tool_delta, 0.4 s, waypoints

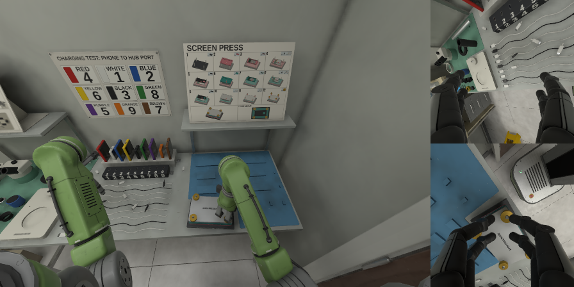R 51 614 281, 0 100 0, -52 0 -85, 23, tips 18 -20 147, 18 20 146, -18 20 147, -18 -20 147. L -489 500 320, -46 86 21, 81 50 -29, 126, tips 18 74 147, 18 -74 146, -18 -74 146, -18 74 147. Base. Camera 723, 0 67 74, 100 0 0

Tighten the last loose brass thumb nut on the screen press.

R507510510500500436501t500500500i500501500m500500500r500500500 L500500500500500500500t500500500i500500500m500500500r500500500 B500500500
